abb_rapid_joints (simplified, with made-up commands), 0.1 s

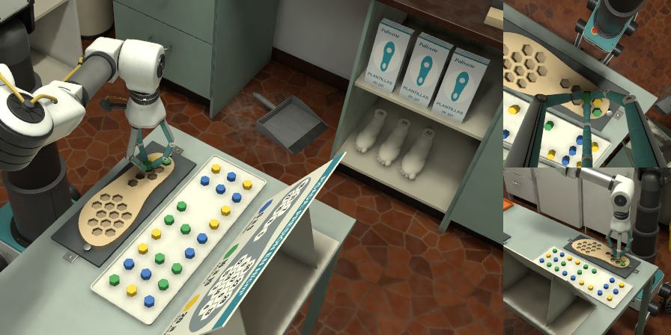R joints 72 20 -115 122 58 -74 20, 346 39 38, 0 0 -100, 0 100 0, 15, tips 0 -14 199, 12 7 199, -12 7 199. Torso joints 479. Camera 979 -755 1143, -29 61 -74, 86 51 9
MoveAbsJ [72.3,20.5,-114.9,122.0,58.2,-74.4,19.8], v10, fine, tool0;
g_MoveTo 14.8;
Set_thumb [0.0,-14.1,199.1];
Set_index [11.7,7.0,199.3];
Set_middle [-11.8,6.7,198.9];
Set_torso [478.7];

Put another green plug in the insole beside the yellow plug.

MoveAbsJ [71.8,20.4,-115.1,121.4,57.7,-74.1,19.7], v40, fine, tool0;
g_MoveTo 0.0;
Set_thumb [0.0,-8.2,197.5];
Set_index [2.9,2.3,196.1];
Set_middle [-3.1,1.7,195.8];
